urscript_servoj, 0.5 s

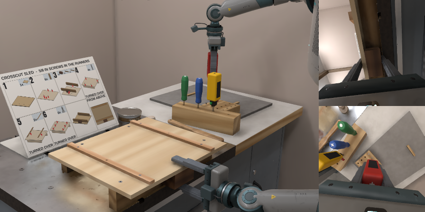R joints 60 92 -79 96 -92 72 -2, 410 -677 182, -1 0 -100, 12 -99 0, 42. L joints -23 -7 -12 98 -70 24 146, 464 -29 43, 85 -53 0, 0 0 -100, 70. Torso joints 909. Base. Camera 310 1064 624, 18 -93 -32, -98 -19 1
servoj([1.0527, 1.5976, -1.3728, 1.6811, -1.5982, 1.2631, -0.0276]) # right
rq_move(172) # right
servoj([-0.4082, -0.1235, -0.2181, 1.7155, -1.2169, 0.4184, 2.5441]) # left
rq_move(116) # left
set_torso([0.909])
set_base([0.000, 0.000, 0.0000])

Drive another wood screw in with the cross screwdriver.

servoj([1.0584, 1.6012, -1.3634, 1.6837, -1.5915, 1.2806, -0.0251]) # right
rq_move(192) # right
servoj([-0.4089, -0.1231, -0.2175, 1.7162, -1.2161, 0.4192, 2.5440]) # left
